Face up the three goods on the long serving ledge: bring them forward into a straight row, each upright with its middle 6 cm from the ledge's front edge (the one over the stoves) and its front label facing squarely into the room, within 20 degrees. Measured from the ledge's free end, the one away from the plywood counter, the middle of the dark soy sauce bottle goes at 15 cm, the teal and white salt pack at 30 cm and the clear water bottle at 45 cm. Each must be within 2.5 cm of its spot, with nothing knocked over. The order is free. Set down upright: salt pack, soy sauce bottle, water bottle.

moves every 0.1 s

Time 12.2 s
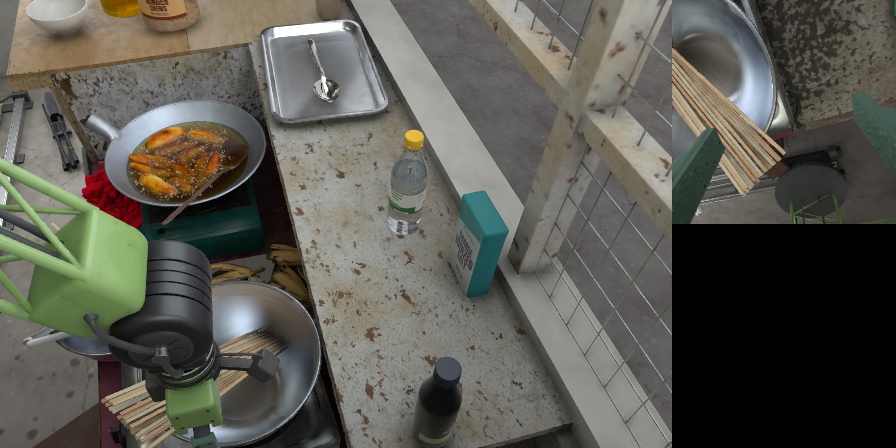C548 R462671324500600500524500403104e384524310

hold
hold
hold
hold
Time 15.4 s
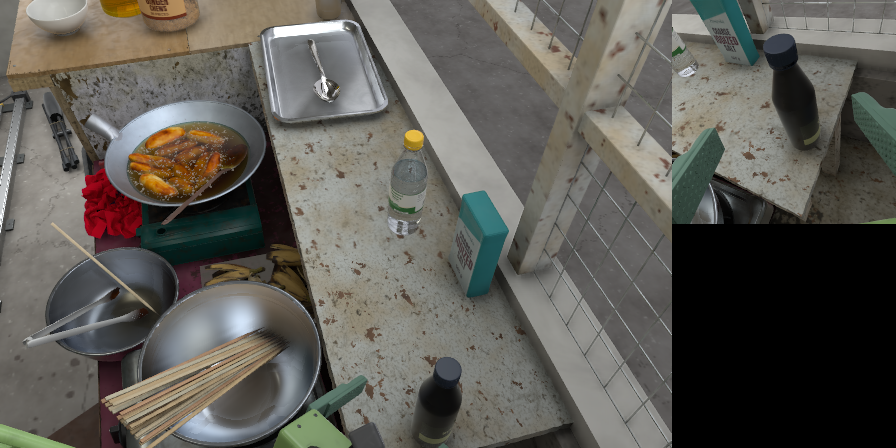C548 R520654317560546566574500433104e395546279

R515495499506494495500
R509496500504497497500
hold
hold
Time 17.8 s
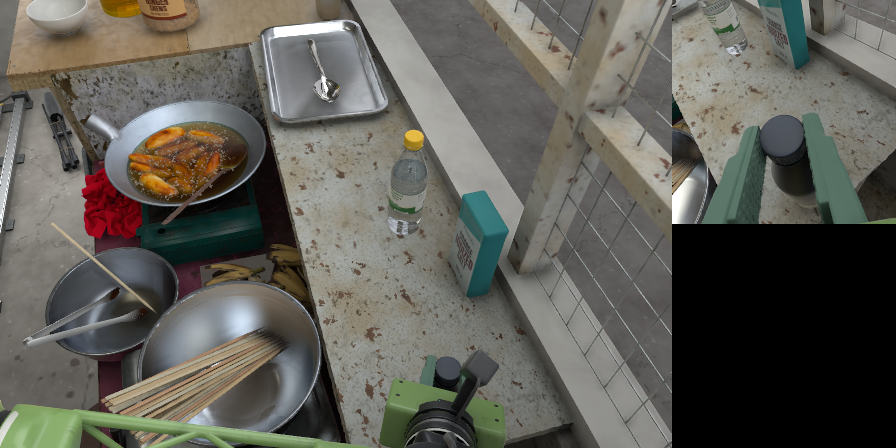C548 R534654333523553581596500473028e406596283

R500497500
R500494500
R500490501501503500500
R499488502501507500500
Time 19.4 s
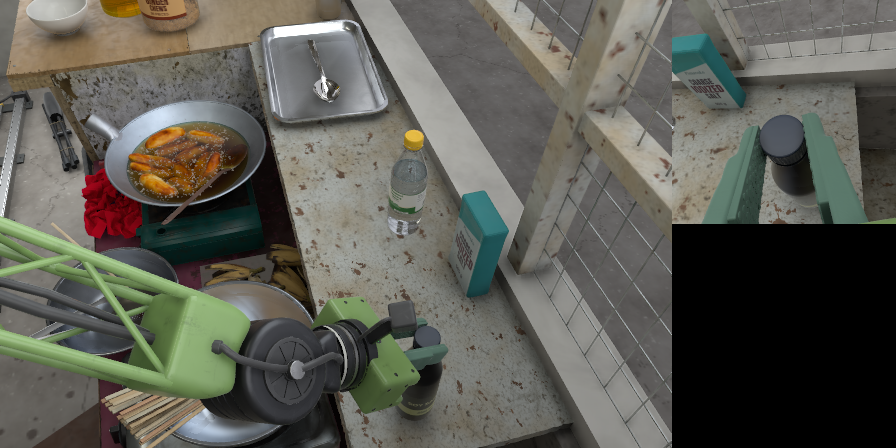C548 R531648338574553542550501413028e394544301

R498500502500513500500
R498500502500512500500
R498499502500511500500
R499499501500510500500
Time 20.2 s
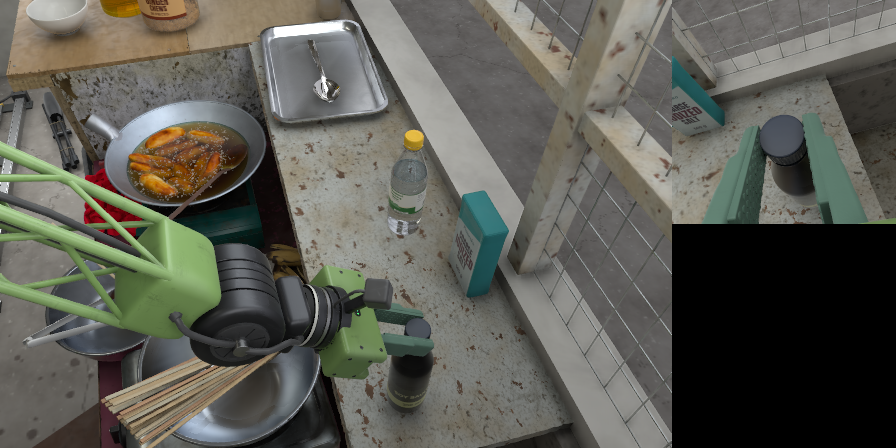C548 R529649339583553516519501402028e390539313

R498499501500509500500
R498499502500509499500
R498499501500509499500
R498500500500510500500
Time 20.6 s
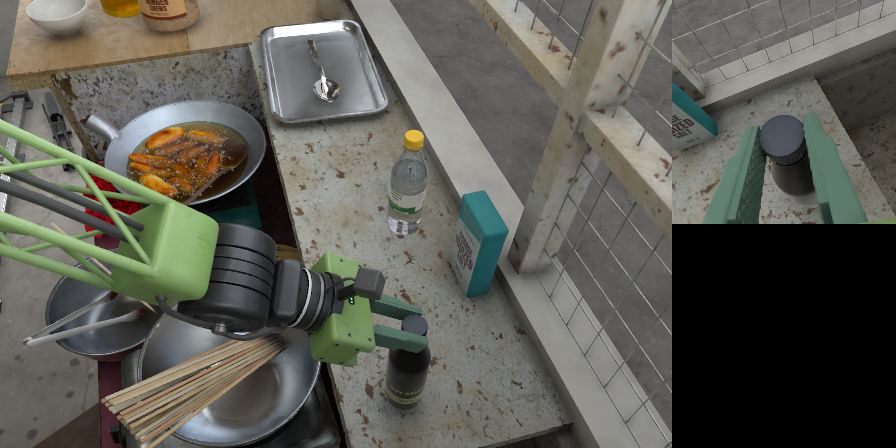C548 R528649340585553505506501400028e389539317

R497499501500511500500
R496499503500511500500
R496499502500513500500
R496500501500514500500
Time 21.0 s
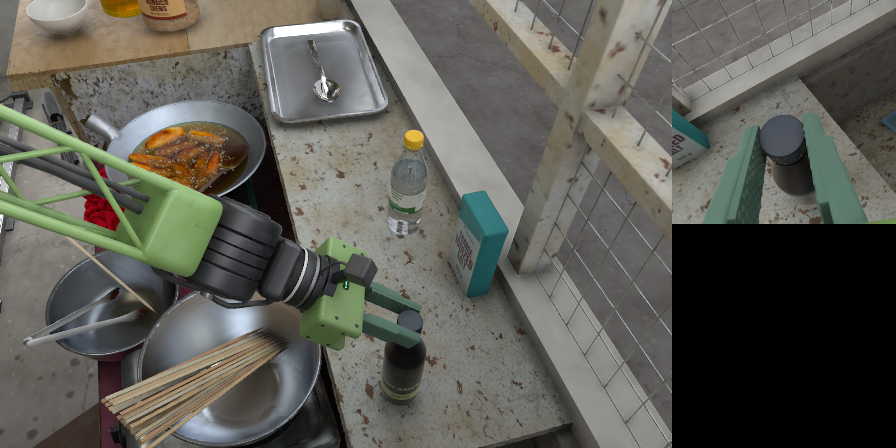C548 R527648341584553490488501401028e388540324

R495500502500516500500
R494500502500518500500
R494500503500519500500
R494501503500519500500
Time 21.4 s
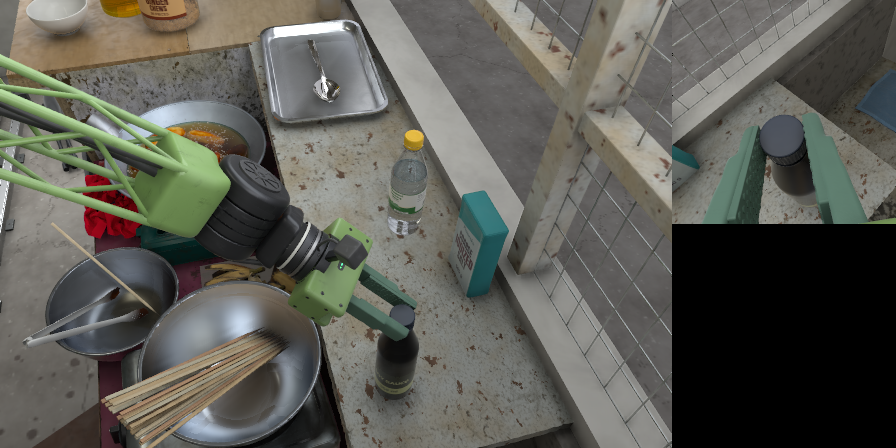C548 R524649342579553469463501407028e387544332

R493500503500520500500
R493499503500520500500
R493500504500520500500
R493499504500519500500
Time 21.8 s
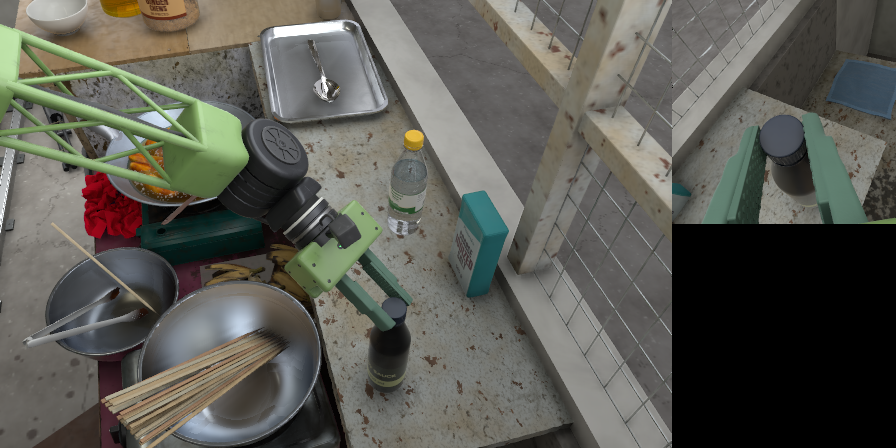C548 R521649343566554448438501422028e387552341

R493500503500519500500
R493499503500519499500
R492501504499520499500
R492500505499520500500
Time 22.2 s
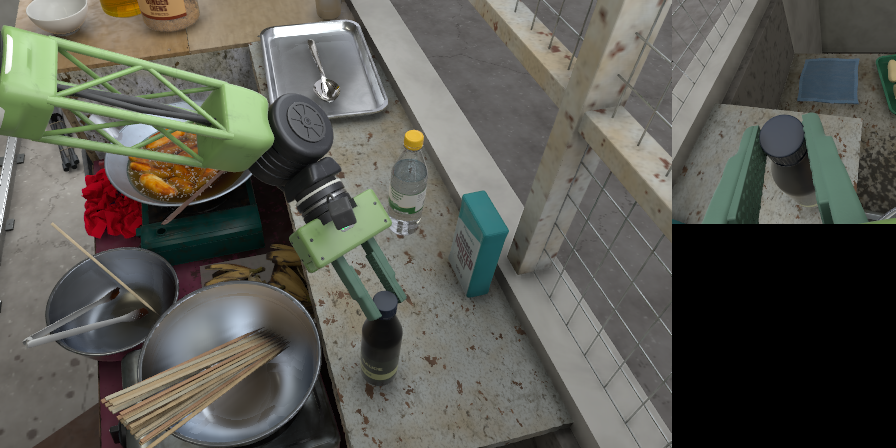C548 R518649345548554431418501443028e389565348

R493502504500519500500
R494503503500517500500
R494507503499514500500
R496511503499509500500
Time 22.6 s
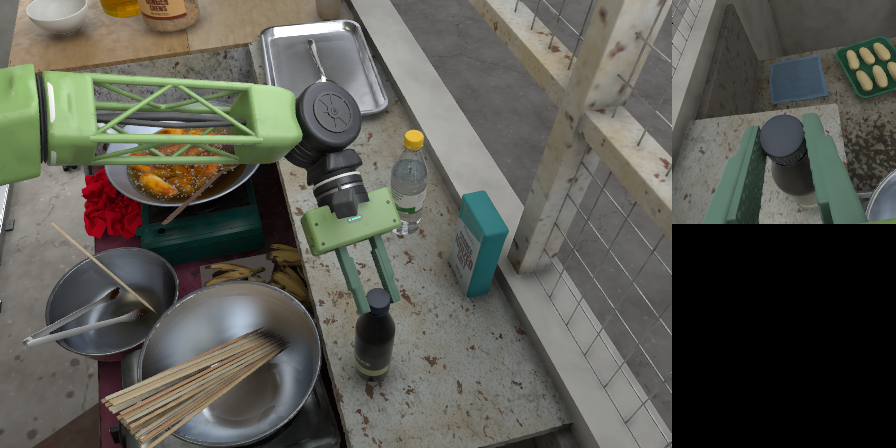C548 R515651346531555422407500464028e392588351

R498510501499504499500
R499506500
R500503500
hold
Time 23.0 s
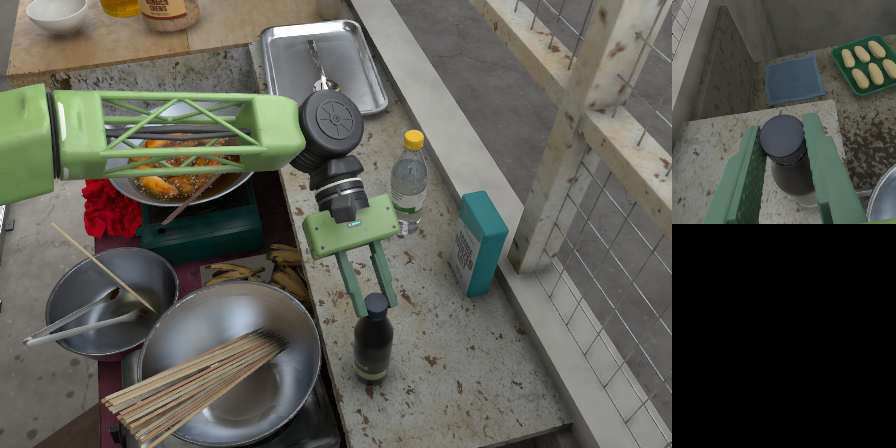C548 R515654347529554421406501466028e392596352

hold
R500500500500500500500
hold
hold
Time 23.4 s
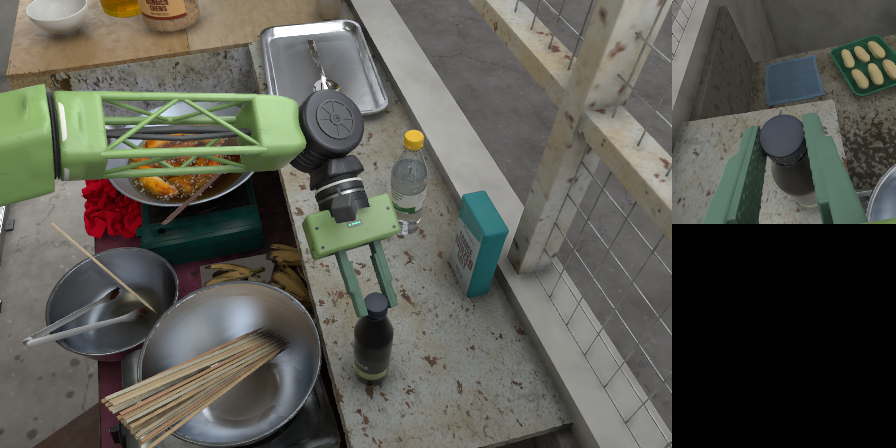C548 R515654347529554421406500466028e392596352

hold
hold
hold
hold
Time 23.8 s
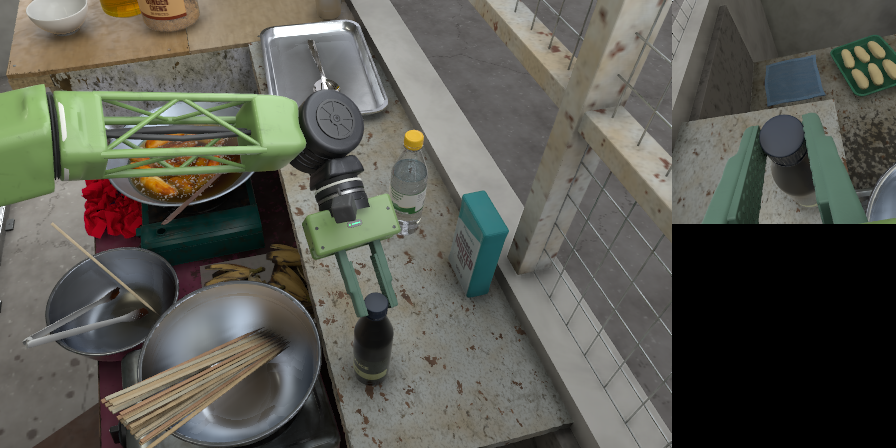C548 R515654347529554421406501466028e392596352

hold
hold
R500500500500500500521
hold
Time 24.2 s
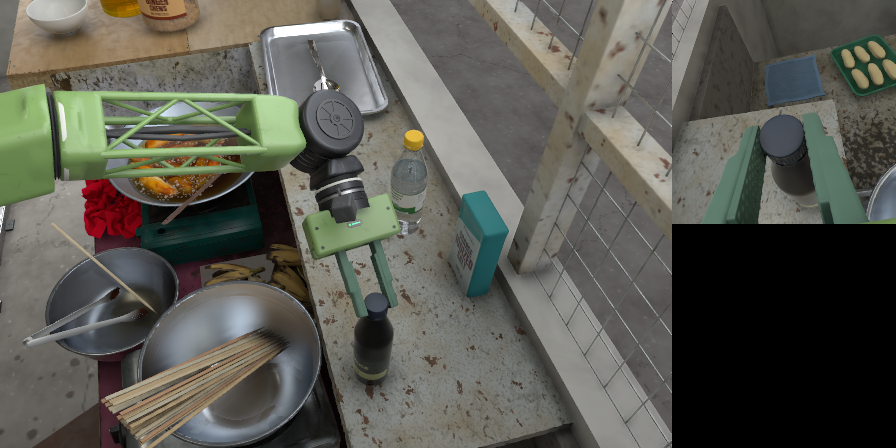C548 R515654347529554421406500466029e392596352

hold
hold
hold
hold
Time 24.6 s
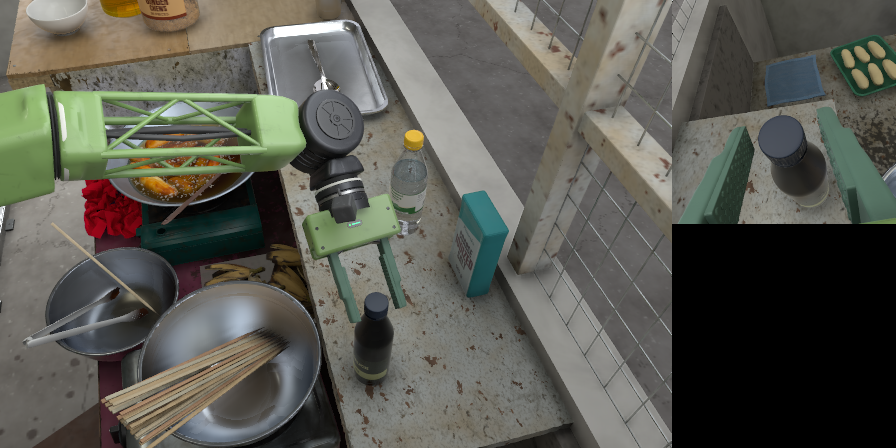C548 R515654347529554421406500466049e392596352

R500500502500499500530
R499500504500498500500
R498498510500496500500
R496496518500492500500
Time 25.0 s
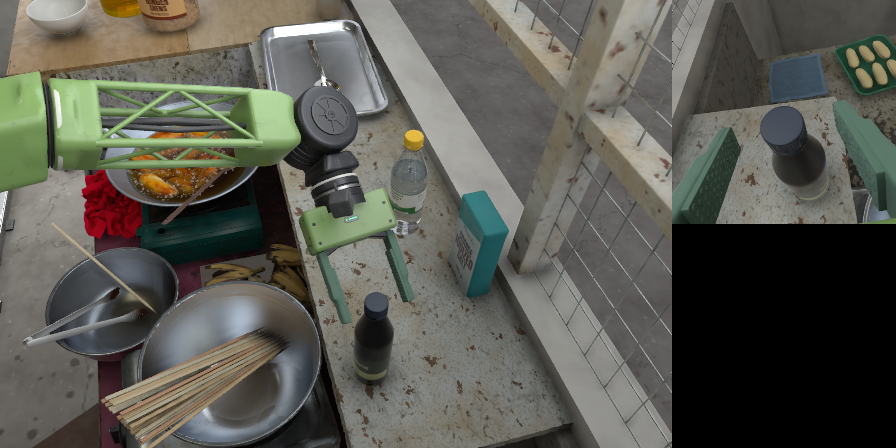C548 R514653350533554422408500461080e391592353

R494494526500487500530
R491492532499484500500
R491493536498482499500
R492496536497481498500
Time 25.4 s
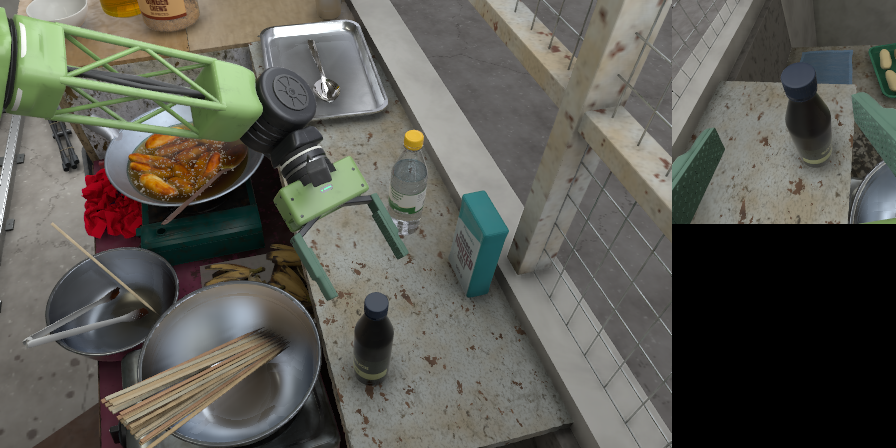C548 R511651364552551431420500440104e385572360

R492495533497482497500
R492496531496483496500
R494498530496483495500
R496498531496482495500
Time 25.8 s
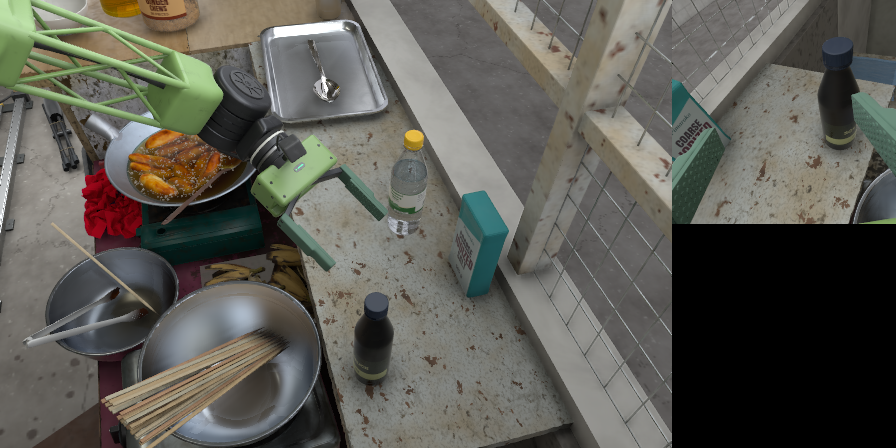C548 R508649378572543445439500421104e379560365

R498497531496482494500
R501497532497483494500
R504499533497483494500
R506498534497482494500
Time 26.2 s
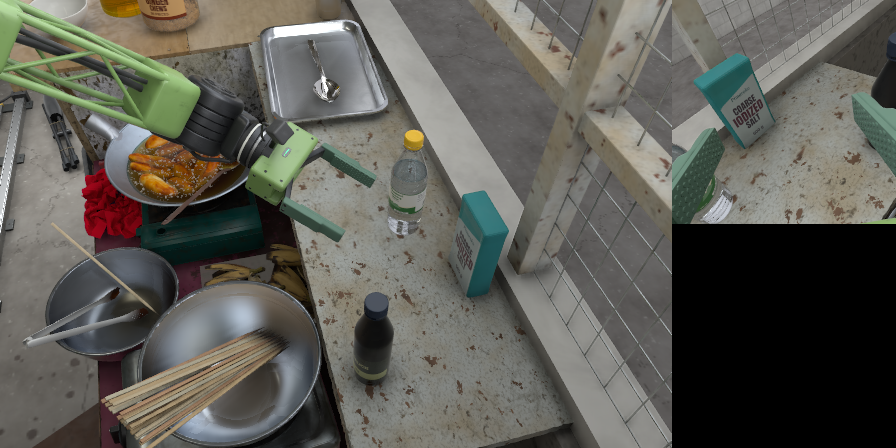C548 R509648392587533464462500408104e376556368

R508497535498482493500
R510497536498483493500
R512498537499483493500
R513498537499482493500
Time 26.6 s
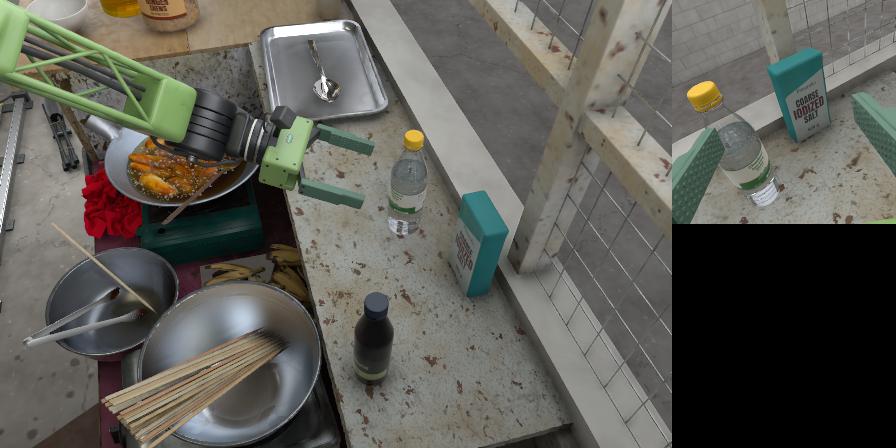C548 R513647408596523487487500401104e376558370

R513497534499483493500
R512497531500485493500
R510498525501488495500
R507499516501492497500
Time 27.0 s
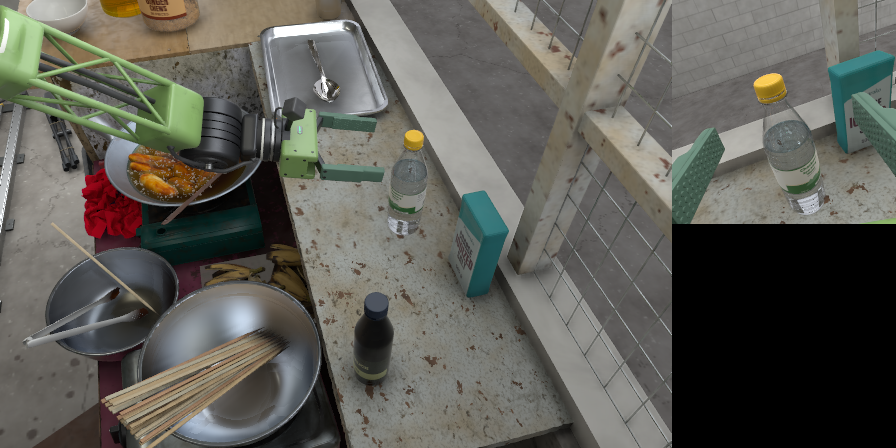C548 R518646420599516507507500400104e378564370

R504497508500495497500
hold
hold
hold
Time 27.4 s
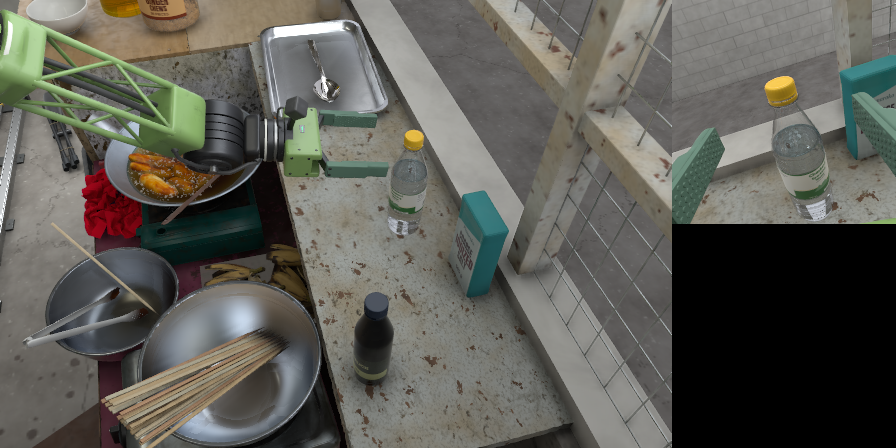C548 R518646421599514510510500400104e378565370

R502500500501499500500
R504500500501497500500
R508500500500493500500
R511499500500489500500
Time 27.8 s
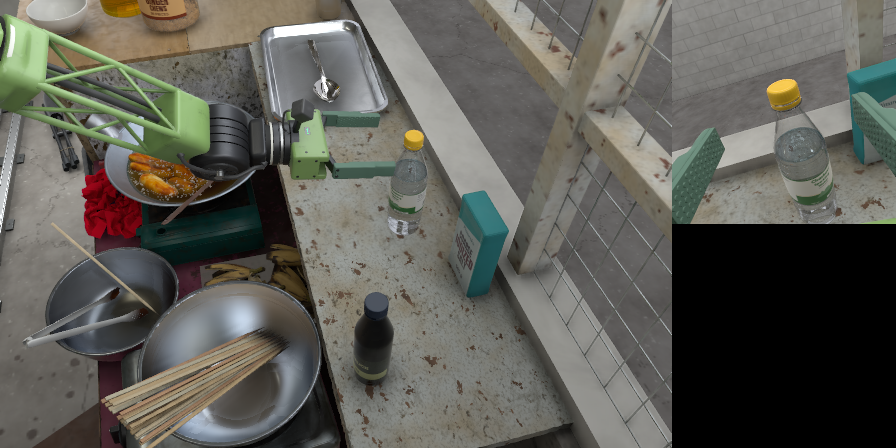C548 R521646422598514517517500401104e380565367

R514499500500486500500
R516500500500485500488
R517500502500484500500
R519500504500485500476
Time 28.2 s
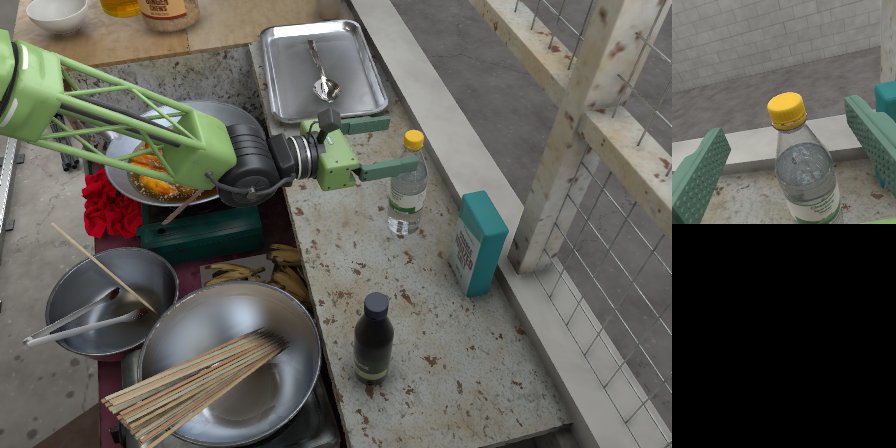C548 R528645422592514538538500407085e385568359

R521500506500487500500
R521500507500490500485
R516500506500494500500
R511499505500498500460
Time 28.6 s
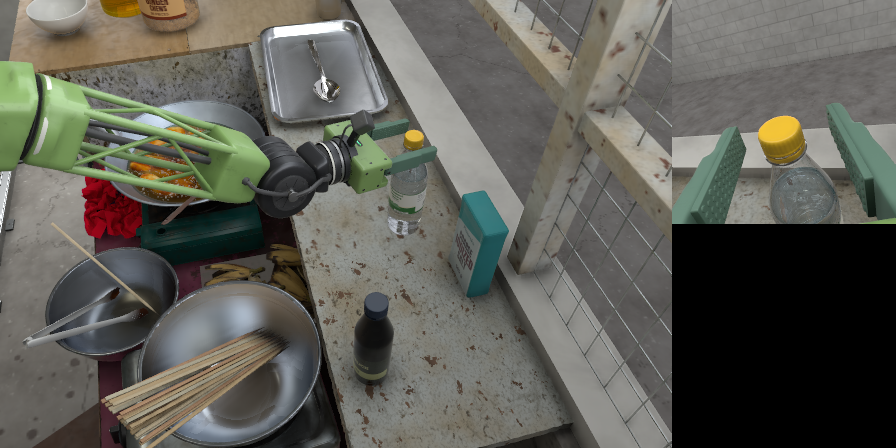C548 R536645425587514548549500413061e389578354

R506500503500499500462
R503501502
R502499500
R500499500
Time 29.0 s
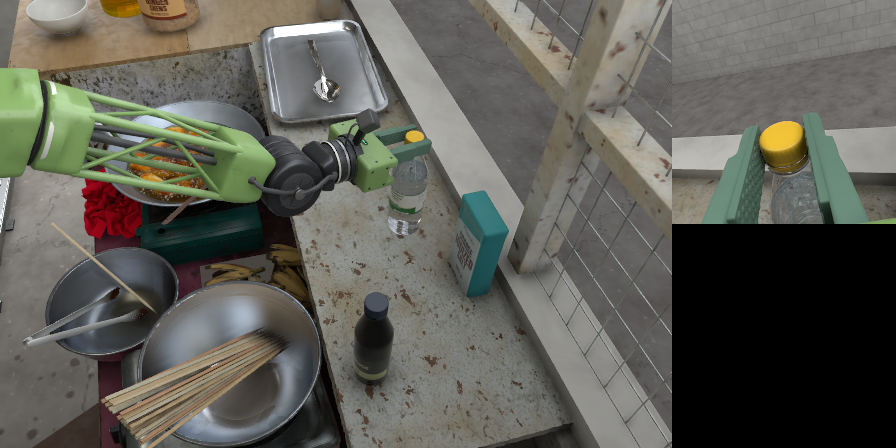C548 R537646426586514549549500413029e390581354

hold
R500499500500500500496
hold
R500497500
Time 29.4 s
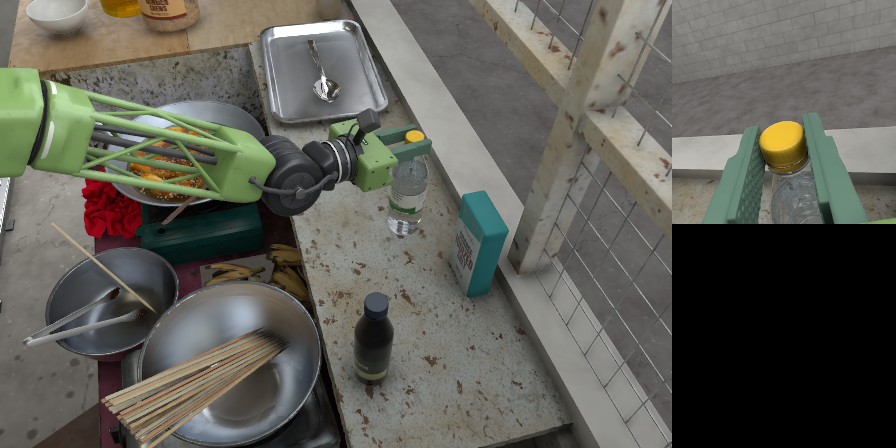C548 R537646426586514549549500413029e390581354

R499494500500501499500
R494488499500503499500
R487484499500505500500
R479486500500509500500
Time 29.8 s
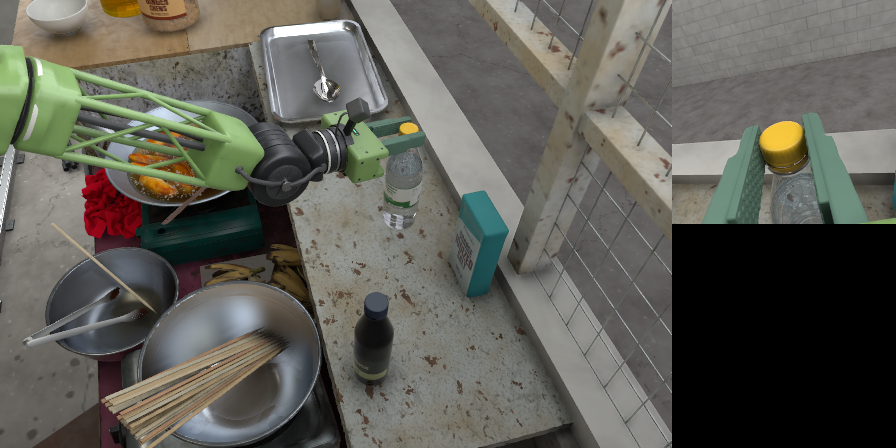C548 R533641425589514544544500410029e388574355

R472494500500512500500
R466500500500515500500
R462500498500517500500
R459500498500518500500
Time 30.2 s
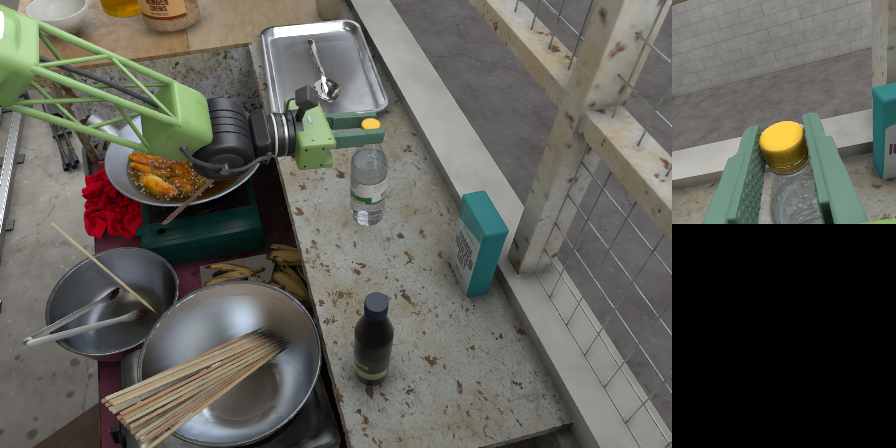C548 R521640425595513527527500404029e380561364

R457501498500518500500
R460503498500517500500
R465506498500516501500
R477510499500511500500
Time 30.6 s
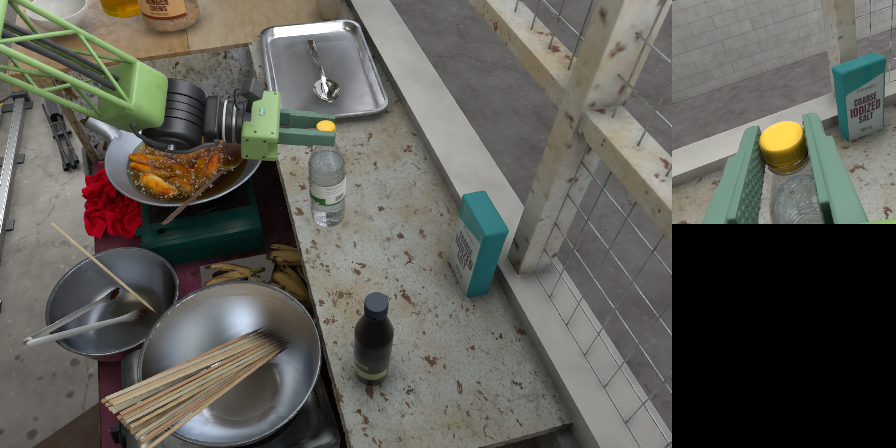C548 R503642424599514501501500400029e371554375

R490512500500505500500
R498510499
R500506500
hold
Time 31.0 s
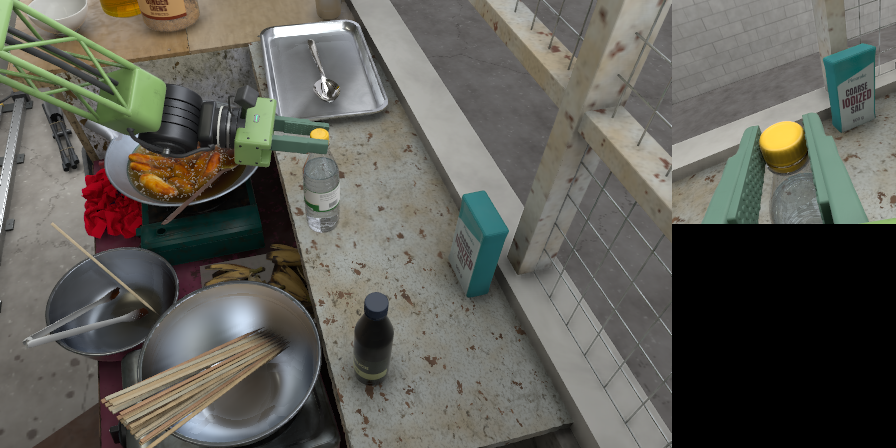C548 R501646424599514498498500400029e370556378

hold
hold
R500501500501500500521
hold
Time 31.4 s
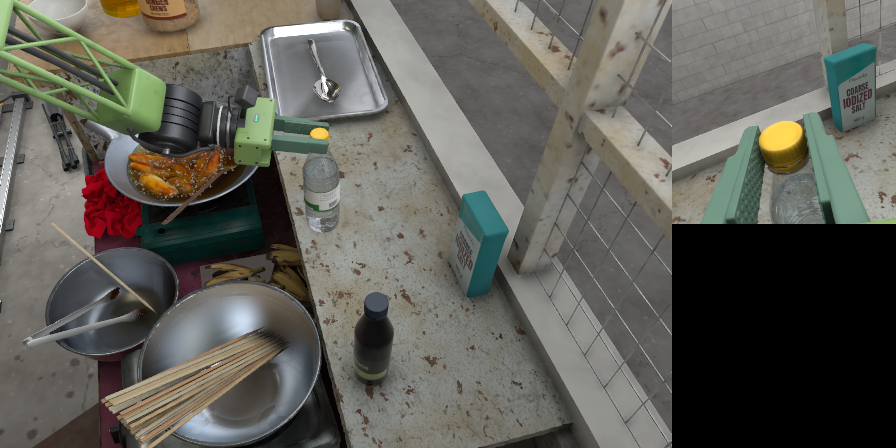C548 R501646424599514499498500400034e370556378

hold
hold
R500500499500500500530
R499497500500499500500
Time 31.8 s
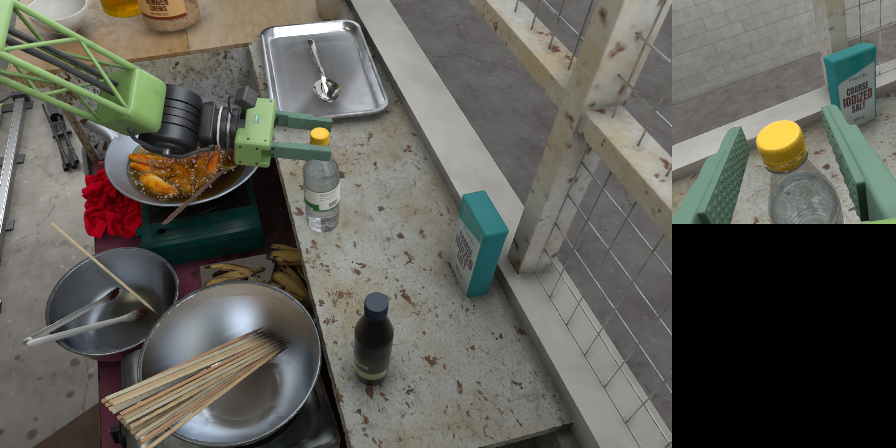C548 R501646424599514499499500400063e370557378

R498491501500497500500
R497480502500494500500
R495469503500490500524
R497462498500486500500
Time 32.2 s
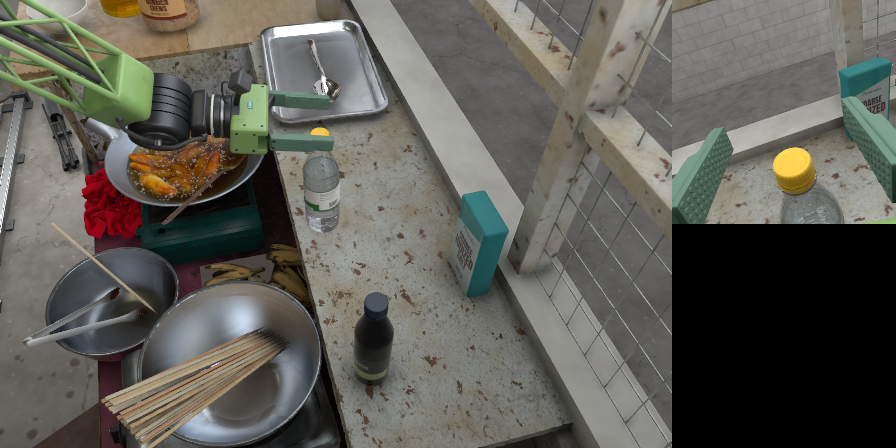C548 R499636425599514510510500401093e369548375

R501463492500484500500
R511481479500488500500
R520505469500494500500
R526521464
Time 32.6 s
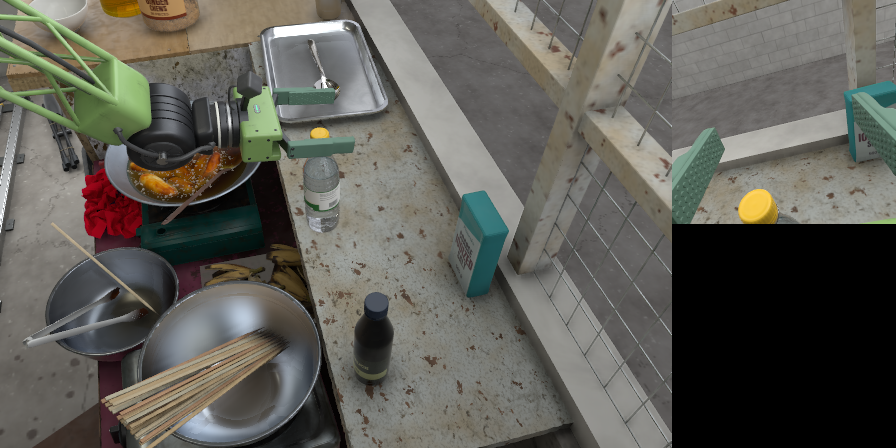C548 R505631415596514524524500403104e372539362

R527524464
R526524464
R527526465
R527529467
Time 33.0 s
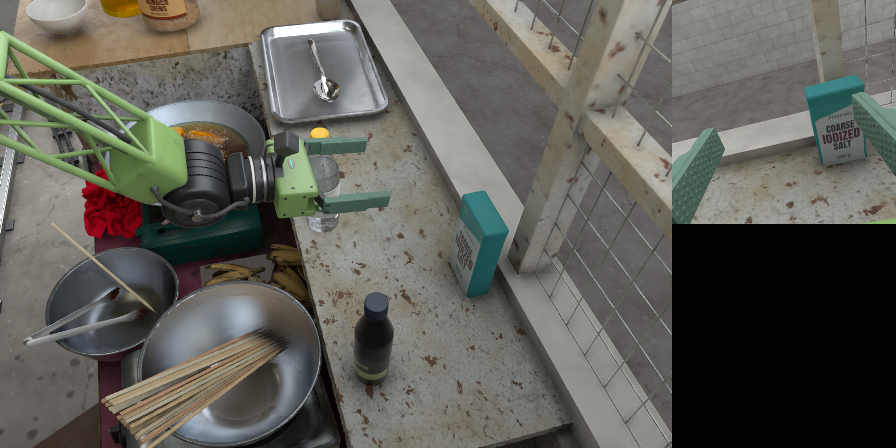C548 R517642399596514524524500403104e382549353

R527531469
R527534475
R528536481
R526536488
